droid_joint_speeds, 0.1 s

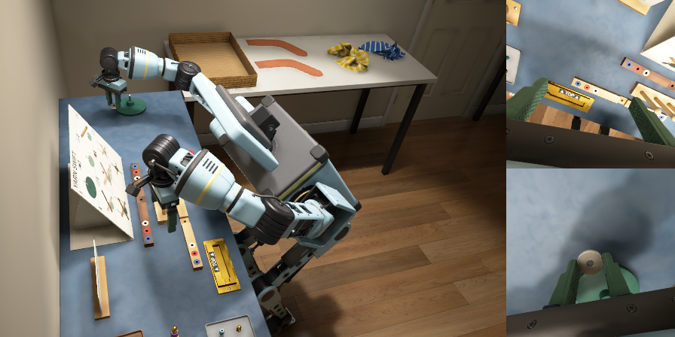R joints -5 105 50 61 97 -101 -52, 464 -685 84, 0 1 -100, 57 -82 0, 32. L joints 164 19 -95 67 120 -110 51, 556 131 265, 0 0 -100, 0 -100 0, 110. Torso joints 227. Base. Camera 834 898 1147, -44 -62 -65, -86 49 12

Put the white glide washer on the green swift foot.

[0.53, -0.37, 0.02, -0.03, -0.50, -0.40, -0.98, 1.00, 0.00, 0.00, 0.00, -0.01, 0.00, 0.00, 0.00, 0.00, 0.000, 0.000, 0.000, 0.00]
